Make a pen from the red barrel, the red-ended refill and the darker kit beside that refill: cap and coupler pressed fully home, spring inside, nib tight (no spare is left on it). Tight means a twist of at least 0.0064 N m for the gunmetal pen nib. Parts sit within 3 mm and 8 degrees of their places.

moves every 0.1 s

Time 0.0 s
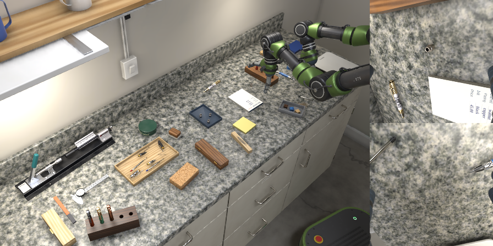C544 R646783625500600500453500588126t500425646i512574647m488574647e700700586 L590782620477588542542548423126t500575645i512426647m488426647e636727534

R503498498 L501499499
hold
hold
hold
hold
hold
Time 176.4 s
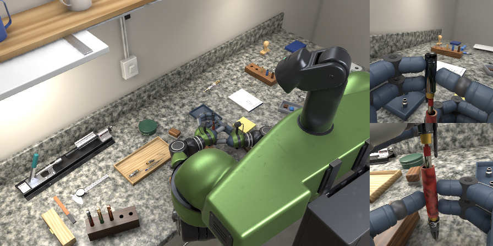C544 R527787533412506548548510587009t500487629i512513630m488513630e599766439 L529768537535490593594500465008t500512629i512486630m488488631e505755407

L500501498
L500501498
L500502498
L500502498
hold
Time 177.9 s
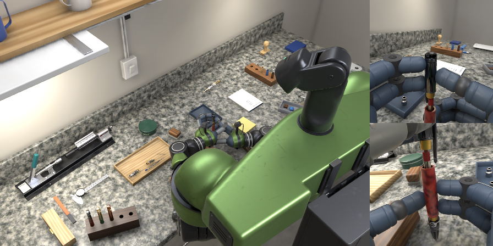C544 R527787533412506548548510587009t500487629i512513630m488513630e599766439 L530769536535490593594500465008t500512629i512486630m488488631e505755407

hold
L500499497
L500499497
hold
hold
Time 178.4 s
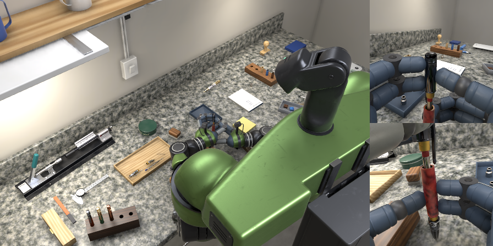C544 R527787533412506548548510587009t500487629i512513630m488513630e599766438 L530769536535490593594500465008t500512629i512486630m488488631e505756406

hold
hold
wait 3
L499500499
L499501499
L499502499
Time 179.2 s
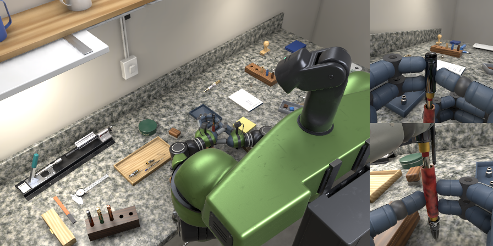C544 R527787533412506548548510587009t500487629i512513630m488513630e599766439 L530769536535489593594500465008t500512629i512486630m488488631e505755406

L500504499
L500506498
L500506498
L500505498
L500503498
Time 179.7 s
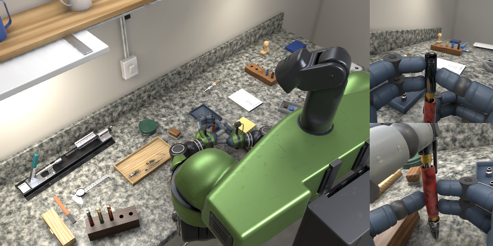C544 R527787533412506548548510587009t500487629i512513630m488513630e599766439 L530771536535489593594500465008t500512629i512486630m488488631e505755407

hold
hold
hold
hold
L500500498
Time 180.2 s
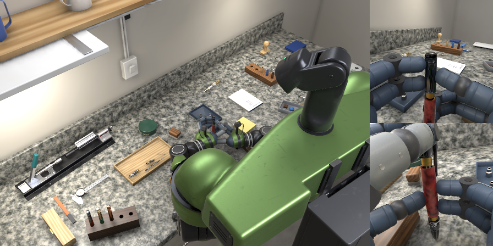C544 R527787533412506548548510587009t500487629i512513630m488513630e599766439 L530772536535489593594500465008t500512629i512486630m488488631e505755407

L500501498
hold
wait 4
Lt500496498i500503499m500505497
L500500499
hold
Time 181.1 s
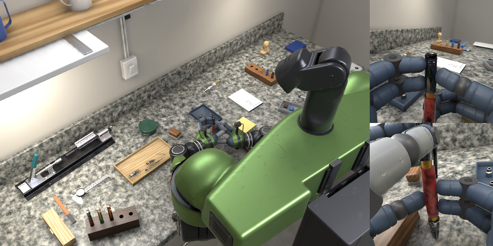C544 R527787533412506548548510587009t500487629i512513630m488513630e599766439 L530773536535490593594500465008t500512629i512486630m488488631e505755407

L500501498
L500501498
L500502498
L500502498
L500503498
hold
L500503498
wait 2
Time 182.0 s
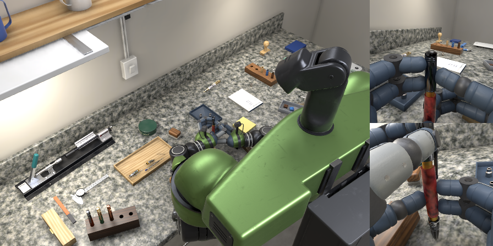C544 R527787533412506548548510587009t500487629i512513630m488513630e599766439 L530773536535489593594500465007t500512629i512487630m488488631e505755407

hold
hold
L500501498
hold
L500500498
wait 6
Rt500503499m500496498
hold
hold
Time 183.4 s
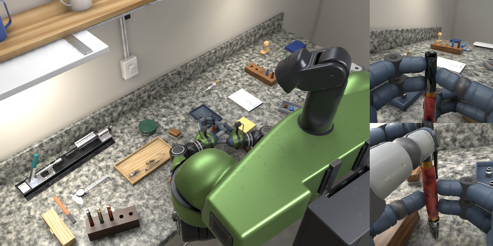C544 R527787533412506548548510587009t500486629i512513630m488513630e599766439 L530773536535489593594500465007t500512629i512487630m488488630e505755407

hold
hold
hold
hold
hold
hold
hold
hold
hold
hold
hold
hold
hold
hold
hold
hold
hold
hold
hold
hold
hold
hold
hold
hold
hold
hold
hold
hold
Rt500504498
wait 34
Lt500496498m500506496
hold
hold
hold
hold
hold
hold
hold
hold
hold
hold
hold
Rt500505497
hold
hold
hold
hold
hold
hold
hold
hold
hold
hold
hold
hold
hold
hold
hold
hold
Rt500505497
Rt500508495i500494497m500494497
Rt500509495i500493497m500493497
hold
hold
hold
hold
Lt500498499i500501500m500503498
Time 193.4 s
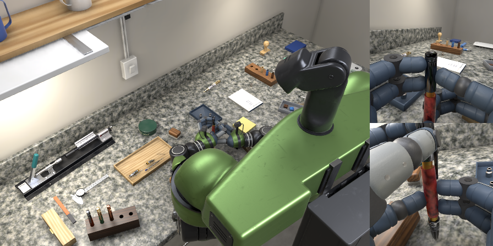C544 R527787533413506548548510587008t500487629i512512630m488512630e599766439 L530773536535489593594500465007t500512629i512487630m488488630e505755407

Lt500499500i500501500m500501500
Lt500502500i500498500m500498500
L500499498t500503500i500497500m500497500
Lt500504500i500496500m500496500
Lt500507500i500493500m500493500
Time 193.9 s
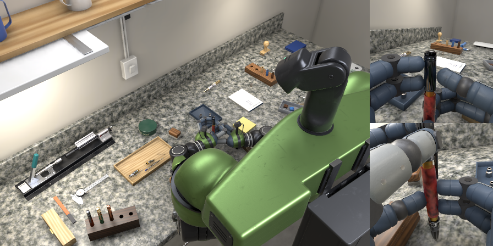C544 R527787533412506548548510587008t500487629i512512630m488512630e599766439 L530773536535490593594500465013t500515629i512484630m488486631e505755407

Li500493500
Li500496500
Li500500501
hold
hold
Li500501500
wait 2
L498499495t500503501i500497500m500497500
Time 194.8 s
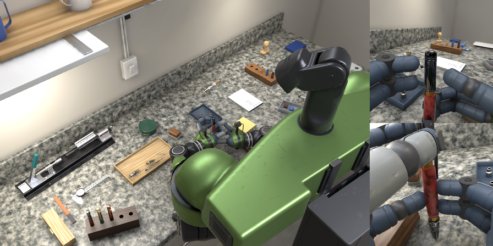C544 R527787533412506548548510587008t500487629i512513630m488512630e599766439 L530773536535490593594500465024t500521629i512480631m488480631e505755407

L497499490
L494498482t500503500
L492496475
L490489473501500501500
L489482474501501502500
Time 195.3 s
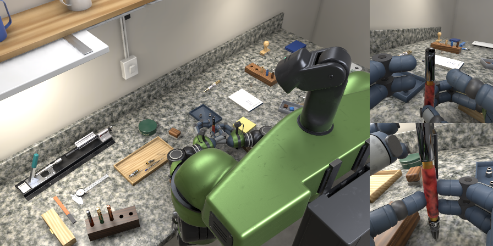C544 R527787533412506548548510587008t500487629i512513630m488512630e599766439 L527772529535490593594500465030t500524629i512477631m488477631e505759400

Rt500508496i500492496m500493496 L487476480503503505500
L486475486505505510500
L482478492508507514500
L480482496510508518500
L477486497511509520500
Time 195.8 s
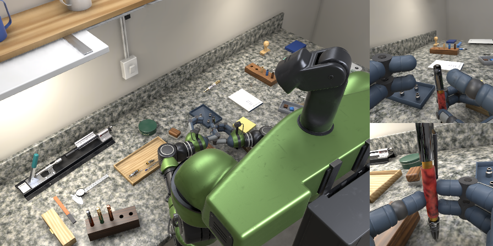C544 R527787533412506548548510587008t500487629i512512630m488512630e599766439 L521763525543488589590518459030t500524629i512477631m488477631e502760397

L478490497510509521500
L483494497507507516500
L490496497
hold
hold
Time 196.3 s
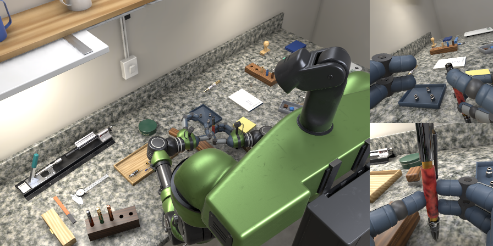C544 R527787533412506548548510587008t500487629i512512630m488512630e599766438 L516762524552489585582535455030t500524629i512477631m488477631e498757402

R500499499
hold
L499499499500501501500t500496500i500505500m500505500
L493499498503503507500t500495500
L485499498505506514500t500495500i500506500m500505500
L479500497507508519500t500495500i500506499m500505499
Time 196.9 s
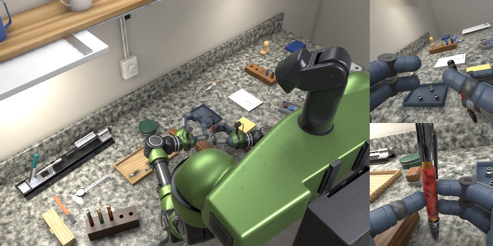C544 R527787533412506548548510587008t500487629i512512630m488512630e599766439 L514762524555491583577544453020t500519629i512482631m488482631e497756403

L477500497508510522500t500495500i500506500m500505500
L477502497508510523500t500495500i500505500m500505500
L477503498508510523500t500495500i500505500m500505500
L478505498507510523500t500495500i500505500m500505500
L479505499508511523500t500495500i500505500m500505500
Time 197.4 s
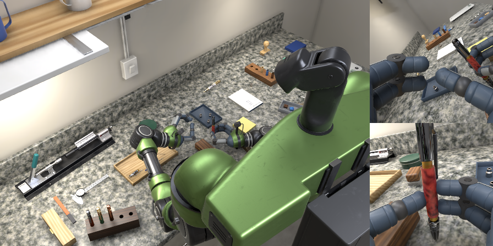C544 R527787533412506548548510587008t500487629i512512630m488512630e599766439 L505763523567500574553569451005t500512629i512490631m488489631e491751410

L480505499508511523500t500495500i500505500m500505500
L481505500508511523500t500495500i500505500m500505500
L481505500508511523500t500497500i500502500m500503500
L482505501508511523500t500498499i500502499m500502499
L482505501508512523500t500496498i500504498m500503498
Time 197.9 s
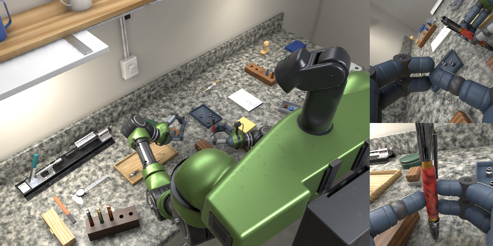C544 R527787533412506548548510587008t500487629i512512630m488512630e599766439 L498766524576514564522586454000t500507629i512495631m488494630e487746416

L483504501508512523500t500495497i500505498m500504498
L482503501507513522500i500504498
L482503500507513522500t500498499i500502499m500502499
L481502501508513522500t500499500i500501500m500501500
L481503501508512522500
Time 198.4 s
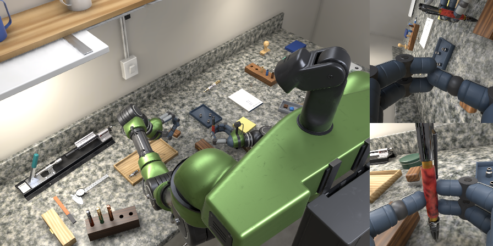C544 R527787533412506548548510587008t500487629i512512630m488512630e599766438 L491768524579531553489592463000t500505629i512496630m488496630e484740422

L480502501508512522500t500499500
R500498499 L479502501507512523500t500499500
R500496499 L478501501507513523500m500501500
R500492499 L478501501507513523500
R500485499 L477501501507513523500
